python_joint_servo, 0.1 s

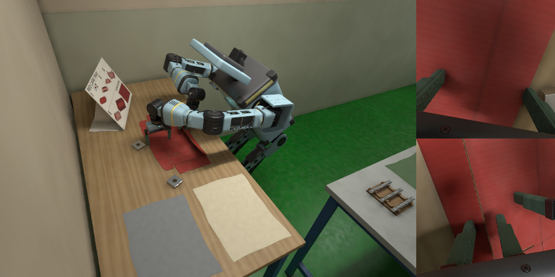R joints 142 15 -98 117 81 -84 11, 460 -7 854, 38 1 -93, 93 3 38, 30. L joints 133 4 -100 63 -79 85 -30, 605 3 815, 0 0 -100, 100 3 0, 110. Torso joints 269. Base. Camera 878 1029 1688, -38 -67 -63, -89 45 6
right.servo_j([2.479, 0.270, -1.714, 2.044, 1.410, -1.458, 0.185])
right.gripper.move(0.030)
left.servo_j([2.323, 0.072, -1.750, 1.103, -1.376, 1.484, -0.527])
left.gripper.move(0.110)
torso.move(0.269)
base.move(0.000, 0.000, 0.000)

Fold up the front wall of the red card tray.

right.servo_j([2.495, 0.270, -1.694, 2.084, 1.430, -1.479, 0.221])
left.servo_j([2.306, 0.070, -1.761, 1.107, -1.381, 1.474, -0.530])
